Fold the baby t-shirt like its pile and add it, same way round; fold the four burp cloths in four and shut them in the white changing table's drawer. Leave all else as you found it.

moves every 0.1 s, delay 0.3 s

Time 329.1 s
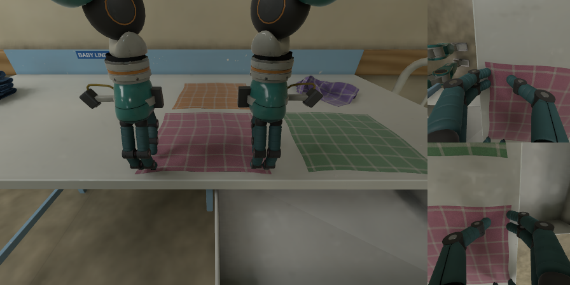C534 R520557325500600499499499400026t500478645i512521647m488521646e567453288 L468557325500600500501500600027t500522645i512479647m488479647e424453287 E500534

hold
hold
R500501499 L500501500
Rm500501500 Lm500501500
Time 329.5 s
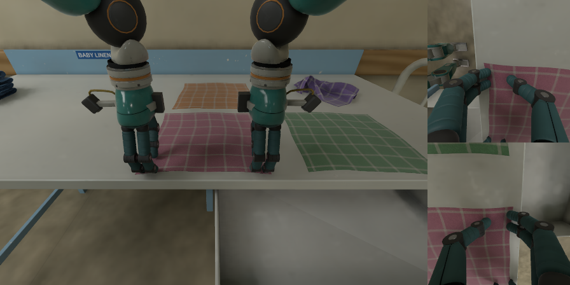C534 R520559325500600499499499400026t500478645i512521647m488521646e567454288 L469559325500600500501500600026t500522645i512479647m488479647e425454287 E500534

R500501500t500504499i500496499m500498500 Lt500496499i500503499m500503499
Rt500508498i500494498m500495499 Lt500499500i500501500m500501500
Rt500511497i500491498m500492498 Lt500496499i500503499m500503499
Ri500493498m500493498 Lt500499500i500501500m500501500
Rt500506498i500494499m500494499 Lt500498500i500502500m500502500
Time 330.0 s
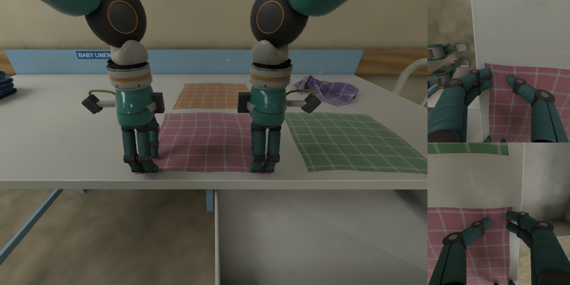C534 R520559325500600499499499400023t500480645i512519646m488520646e566455288 L469559325500600500501500600023t500521645i512480646m488481646e425454287 E500534

Rt500494503i500504502m500504502 Lt500499501
Ri500505502m500504502 Lt500498500
Lt500494498i500504499m500504499
Rm500502501 Lt500490496i500508498m500508498
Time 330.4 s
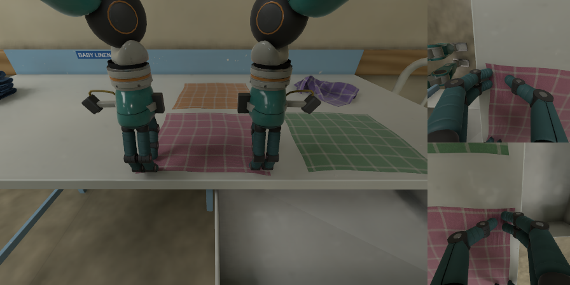C534 R520559325500600499499499400005t500489642i512511644m488512644e566455288 L469559325500600500501500600020t500519645i512482646m488482646e425454287 E500534

Rt500499501 Lt500491497
Rt500503499i500497499m500498499 Lt500494498i500506499m500506499
Rt500507497i500494498m500495498 Lt500506503i500496502m500496502
Rt500509497i500492498m500493498
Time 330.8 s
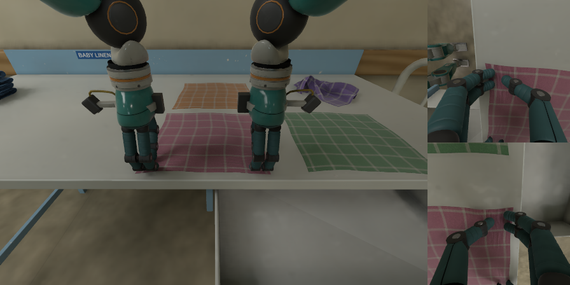C534 R520559325500600500499500400016t500484645i512516646m488516646e566455288 L468559325500600500501500600007t500511643i512487645m488487645e425454287 E500534

Rt500507497 L500500500t500502503i500500502m500500502
Rt500505499i500496499m500495499 Li500503501m500503501
Rt500496503i500502502m500502502 Lt500496500i500504500m500504500
Rt500497504i500500503m500500503 Lt500495500i500505500m500505500
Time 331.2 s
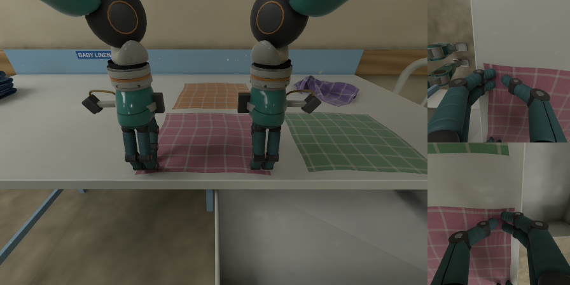C534 R520559325500600499499499400003t500491643i512510645m488511645e566455288 L469559325500600500501500600011t500514645i512486646m488487646e425454287 E500534

Rt500499503 Lt500495500i500505500m500505500
Rt500502501i500497501m500497501 Lt500495500i500505500m500505500
Rt500504500i500495500m500495500 Lt500495500i500505500m500506500
Rt500505500i500494500m500495500 Lt500495500i500506500m500506500
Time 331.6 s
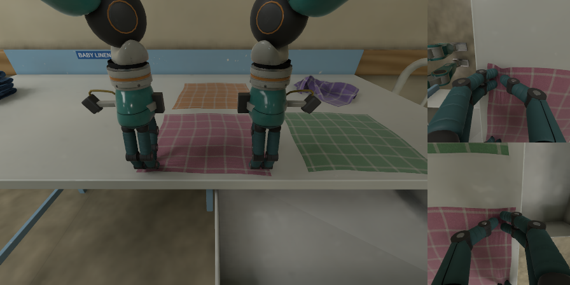C534 R520559325500600499499499400002t500491645i512510646m488510646e566455288 L469559325500600500501500600002t500510645i512491647m488491647e425454287 E500534

Ri500494500m500495500 Lt500494500i500506500m500506500
Rt500505500i500495500m500495500 Lt500496498i500503498m500504498
Rt500502499i500498499m500498499 Lt500491496i500506497m500508497
Rt500507497i500494498m500495498 Lt500487494i500510496m500510496
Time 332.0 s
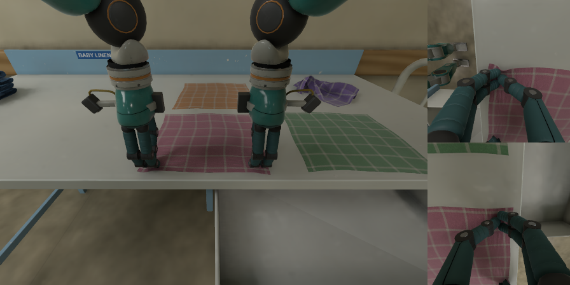C534 R520559325500600499499499400000t500494646i512505647m488505647e566455288 L469559325500600500501500600000t500506646i512496647m488495648e425454287 E500534

Rt500511495i500491496m500492496 Lt500488494i500510496m500510496
Rt500512494i500490495m500491496
hold
Ri500492496
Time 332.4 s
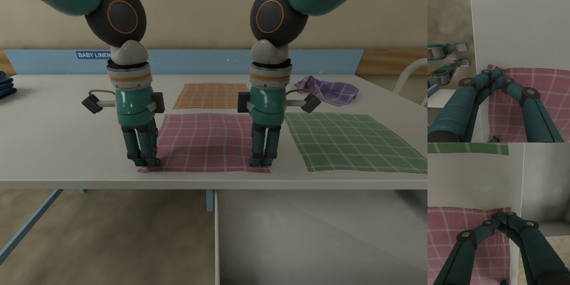C534 R520559325499600499499499400000t500496646i512502647m488503646e566455288 L469559325500600500501500600000t500503645i512498647m488499647e425454287 E500534

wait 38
R500500500
R500496498 L499496498
R500491496 L499491496
R500487495t500510495 L500487495
R500486494 L500487494
R500488494 L500488495
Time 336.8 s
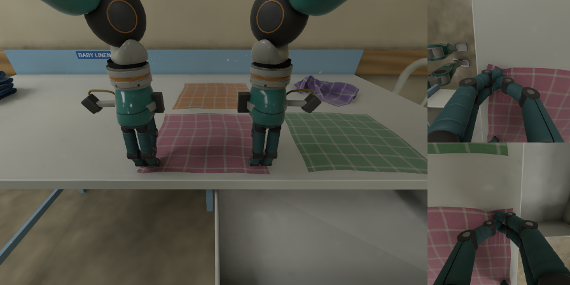C534 R520558324500600499499499400000t500498645i512501646m488502646e567454288 L468559325500600500501500600000t500502645i512498647m488499647e424454287 E500534

R499490495t500497500i500503500m500502500 L500490495t500503500i500498500m500497500
R500494498 L500494497i500497500
R500498499m500502500 Lt500503500m500497500
Rt500502499i500499499m500498499 L500500500t500501500i500499500
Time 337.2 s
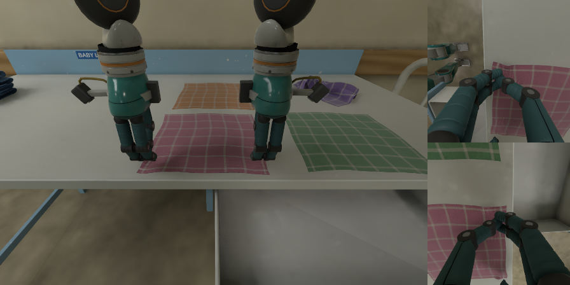C534 R520553322500600500500500400000t500498645i512501646m488502646e568449287 L468553323500600500501500600000t500502645i512498647m488499647e422449286 E500534

Rm500498500 Lt500499500i500501500m500500499
Lt500499499
Ri500499500m500499500
Rt500501500
Ri500499500 Lt500499499i500501499m500501500
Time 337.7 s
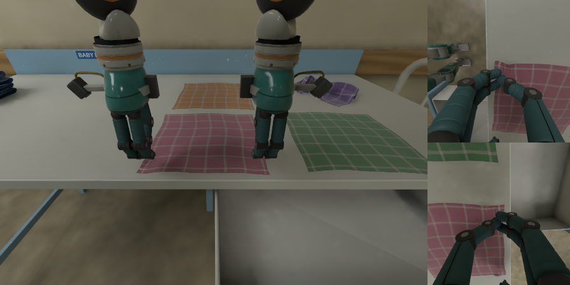C534 R520551321500600500499500400000t500496644i512503646m488503646e569447287 L468551322500600500501500600000t500504645i512497647m488497646e422448285 E500534

Rt500501500i500501500m500500499
Rt500500499m500501500
Rt500500499
Ri500499500m500499500
Rt500501500
R500500498503500499500i500499500 L500500498502500500500t500499500
R500500496507500499500 L500500496506500500500
R500500493509500500500t500500499i500501500m500501500 L499500493509500500500t500501500i500499500m500499500
R501500492509500500500t500497500i500503500m500502500 L500500492509500500500t500503500i500497500m500497500
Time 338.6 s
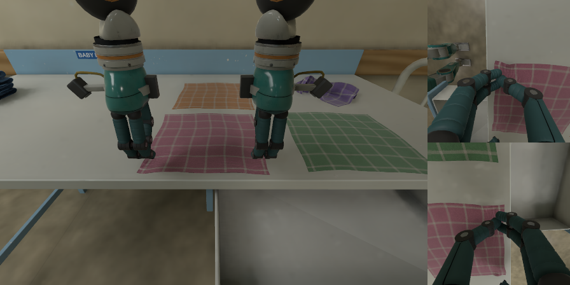C534 R520551321500600500499500400000t500496644i512503646m488503646e569447287 L468551322500600501501499600000t500504644i512497646m488497646e422448285 E500534

R501500492509500500500t500490501i500510501m500510501 L500500491509500500500t500511501i500489501m500489501
R500501492509500500500t500488501i500512501m500512501e496489497 L500501491509500500500t500512501i500488501m500488501e498493498
R500501492510500500500e501496499 L499501492509500500500t500510501i500490501m500490501e496497498
R501501492510500500500t500493500i500507500m500507500e505501500 L499501493509500500500t500506500i500493500m500493500e498498499
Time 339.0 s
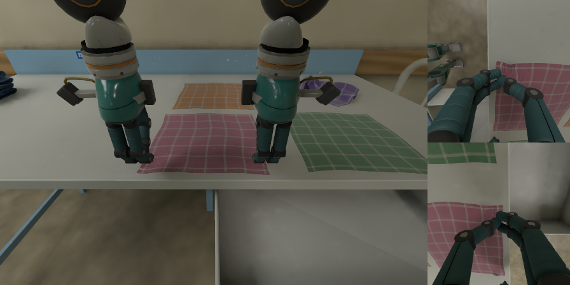C534 R520551319500599513499513401000t500494644i512504646m488504646e567441285 L468551319500599513501487599000t500506644i512495646m488496646e422443284 E500534

R500500494509500500500t500493500i500507500m500507500e504502500 L500500495509500500500t500507500i500492500m500492500
R500501496509500500500 L500500496509500500500t500504500i500496500m500495500
R500502498509500500500t500493501i500508500m500508500 L500501497509500500500t500507500i500492500m500492500
R500503499509500499500t500497501i500503500m500503500 L500503498509499500500t500503500i500497500m500498500
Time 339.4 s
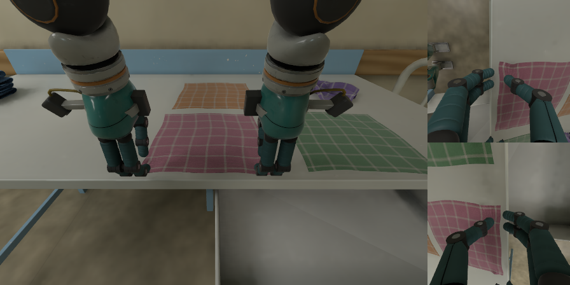C534 R520551315500596527500527404017t500482645i512516647m488516647e567438285 L468552316500596527501473596018t500518645i512483647m488484647e421440283 E500534

R500505499510500499500t500493500i500508500m500508500 L500505499510500500500t500507500i500492500m500493500
R499506500510500500500t500497500i500502500m500502500 L500506500510500500500t500502500i500498500m500498500
R500508500509499500500t500493500i500507500m500507500 L500508500509500499500t500507500i500493500m500492500
R500509500509499500500t500498500i500502500m500502500 L501509500509500499500t500502500i500499500m500498500
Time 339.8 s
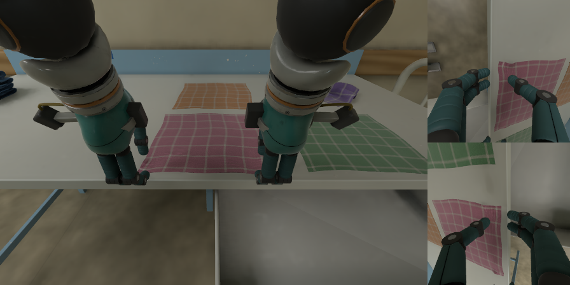C534 R520552315501592540500540408030t500476646i512523647m488523647e567440285 L468552315500592540500460592031t500525645i512477647m488477647e420442283 E500534

R500510500509500500500t500493500i500508500m500508500 L500511501509500500500t500507500i500493500m500492500e502518504
R500510501510500500500t500498500i500502500m500502500 L500511501509500500500t500502500i500498500m500499500e504519504
R500511500510500500500t500493500i500508500m500508500 L500511500510500500500t500507500i500492500m500493500e502521503
R500511500509500500500 L500510499510500500500m500494500
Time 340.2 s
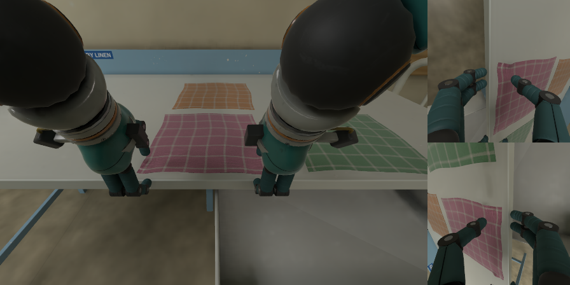C534 R520556315500585552500552415041t500470646i512528647m488528647e567446287 L468556315500585552500448585042t500530645i512472647m488471647e418449284 E500534

R500509500507500500500 L500509500507500500500
R500509500 L501510501
R500509501e504513501 L501509501
R500509501e508515500 L500509501
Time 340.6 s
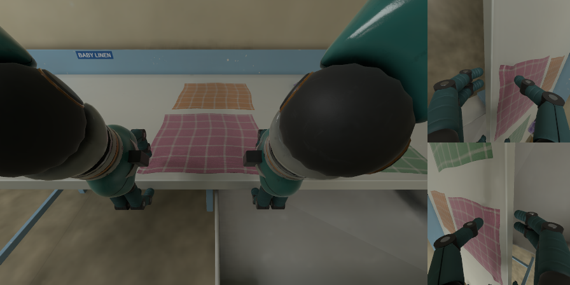C534 R520560315500577563500563423055t500463646i512536647m488536647e565455288 L468560316500577564500436577055t500537645i512465647m488465647e420458286 E500534

R500509501e506513500 L499509501
R500507501 L500508501
R500505501 L500506501
hold
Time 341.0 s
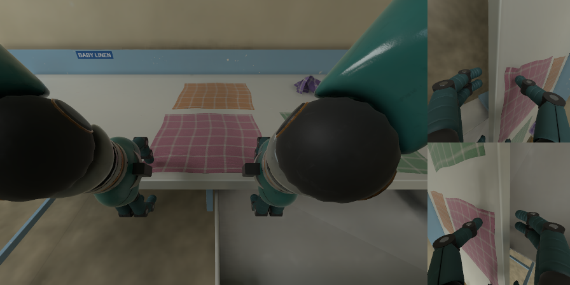C534 R520564315500576564499564424057t500463646i512537647m488537647e567461288 L468564316500577564500436577057t500538645i512463647m488463647e420463286 E500534

R500501500
hold
hold
L500501500
R500501500t500501500i500499500m500499500 Li500501500m500501500
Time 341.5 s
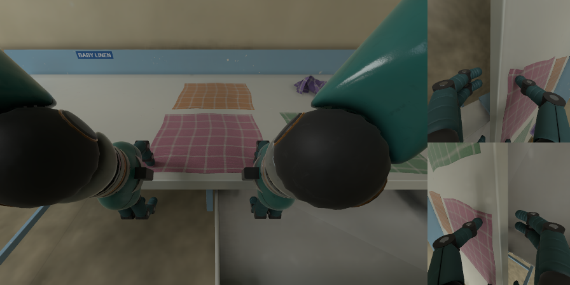C534 R520566316500576565499565424057t500462646i512537647m488537647e567464288 L468566317500576564500436576058t500538645i512463647m488463647e421465286 E500534

R500501499 L500501499t500499501
R500501498 L500501498
R500500497t500504499i500498499m500498499 L500500496t500497500i500502500m500502500
R500500495t500508499i500495499m500495499 L500500495t500493499i500505499m500505499
R500499494t500502500i500498500m500498500 L500500493t500498499i500501499m500501499
R500499493t500506500i500496500m500496500 L500499492t500494499i500504499m500504499e502499501
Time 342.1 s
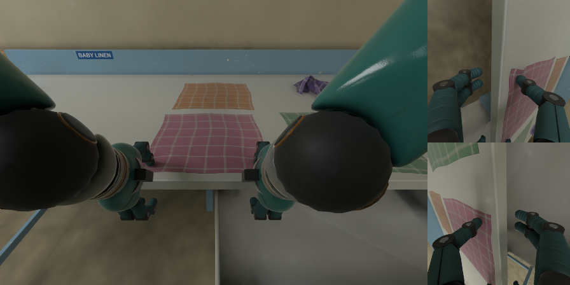C534 R520566315500576565499565424057t500462646i512536647m488536647e567464288 L468566316500576565500435576058t500539646i512464647m488464647e420465286 E500534

R500499492t500502500i500499500m500499500 L500499491t500496500i500501500m500501500e502499501
R500499492t500507499i500496500m500496500 L500499492i500502500m500502500e501500500
R500499493t500502500i500499500m500499500 L500499492t500494499i500505500m500505500e500501500
R500499494t500506499i500496499m500496499 L500499493t500498500i500501501m500501501e500501500
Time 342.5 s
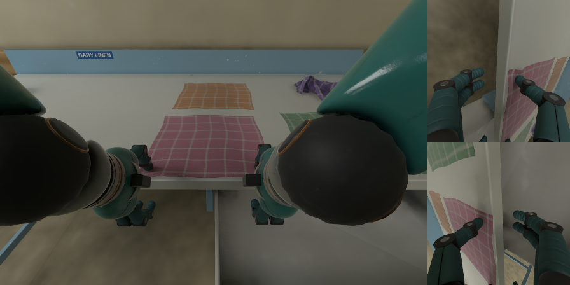C534 R520565312500576565500565424050t500465646i512532646m488532647e567464288 L468566313500576564500436576052t500536645i512468646m488467646e421465286 E500534

R500500496t500501500i500501500m500501500 L500500496t500494499i500504500m500504500e500501500
Rm500501500 Lt500499500i500499500m500499500
Lm500499500
Li500498500
